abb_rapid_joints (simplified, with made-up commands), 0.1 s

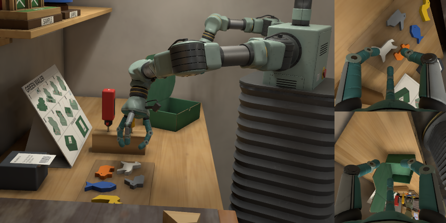R joints 98 57 -94 95 -103 83 49, 559 -283 1070, 22 31 -92, -82 58 0, 54, tips 0 -35 147, 30 17 147, -30 17 146. L joints 95 68 -113 105 -150 118 105, 401 525 958, -14 48 -87, -24 83 50, 54, tips 0 35 146, 31 -18 147, -30 -17 147. Torso joints 426. Base. Camera -312 1636 1438, 45 -85 -27, -88 -48 5
T_ROB_R: MoveAbsJ [97.9,56.7,-94.4,95.0,-103.0,82.9,48.5], v10, fine, tool0;
T_ROB_R: g_MoveTo 54.1;
T_ROB_R: Set_thumb [0.0,-35.1,146.8];
T_ROB_R: Set_index [30.5,17.4,146.7];
T_ROB_R: Set_middle [-30.3,17.5,146.5];
T_ROB_L: MoveAbsJ [95.4,68.4,-113.5,105.3,-150.5,117.9,105.1], v10, fine, tool0;
T_ROB_L: g_MoveTo 54.2;
T_ROB_L: Set_thumb [0.0,35.0,146.5];
T_ROB_L: Set_index [30.6,-17.7,146.8];
T_ROB_L: Set_middle [-30.3,-17.3,146.6];
Set_torso [425.9];
Set_base [0.0,0.0,0.0];

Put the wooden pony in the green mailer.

T_ROB_R: g_MoveTo 54.4;
T_ROB_R: Set_thumb [0.0,-34.6,146.3];
T_ROB_R: Set_index [30.2,17.0,146.1];
T_ROB_R: Set_middle [-30.2,17.0,146.2];
T_ROB_L: MoveAbsJ [91.6,70.5,-113.0,102.9,-150.5,112.6,105.4], v200, fine, tool0;
T_ROB_L: g_MoveTo 54.0;
T_ROB_L: Set_thumb [0.0,34.8,146.0];
T_ROB_L: Set_index [30.4,-17.7,146.8];
T_ROB_L: Set_middle [-30.2,-17.2,146.7];
Set_base [0.1,0.0,0.0];
